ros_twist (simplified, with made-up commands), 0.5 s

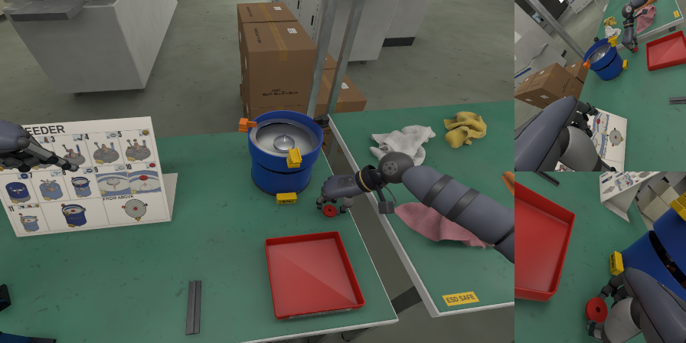R 486 -264 845, -1 0 -100, 37 93 0, 20, tips 15 23 124, 15 70 125, 6 45 62, -10 42 56, -22 42 51. L 419 331 1134, 0 0 -100, -58 82 0, 71, tips 15 12 123, 15 -104 124, 6 -44 75, -10 -40 66, -21 -39 60. Base. Head -6 48. Camera 129 -9 1438, 67 -7 -74, -11 -99 0

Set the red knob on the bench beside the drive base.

right_twist: {linear: {x: 0.000, y: 0.000, z: -0.010}, angular: {x: 0.00, y: 0.00, z: 0.00}}
right_gripper: {position: 0.025}
right_thumb: {thumb_x: -0.003, thumb_y: -0.054, thumb_z: 0.013}
right_index: {index_x: -0.006, index_y: 0.051, index_z: 0.013}
right_middle: {middle_x: 0.000, middle_y: 0.000, middle_z: 0.000}
right_ring: {ring_x: 0.000, ring_y: 0.000, ring_z: 0.000}
right_little: {little_x: 0.000, little_y: 0.000, little_z: 0.000}
left_twist: {linear: {x: 0.000, y: 0.000, z: 0.000}, angular: {x: 0.00, y: 0.00, z: 0.00}}
left_gripper: {position: 0.071}
left_thumb: {thumb_x: 0.000, thumb_y: 0.000, thumb_z: 0.000}
left_index: {index_x: 0.000, index_y: 0.000, index_z: 0.000}
left_middle: {middle_x: 0.000, middle_y: 0.000, middle_z: 0.000}
left_ring: {ring_x: 0.000, ring_y: 0.000, ring_z: 0.000}
left_little: {little_x: 0.000, little_y: 0.000, little_z: 0.000}
cmd_vel: {linear: {x: 0.000, y: 0.000}, angular: {z: 0.000}}
head: {pan: 0.00, tilt: 0.00}
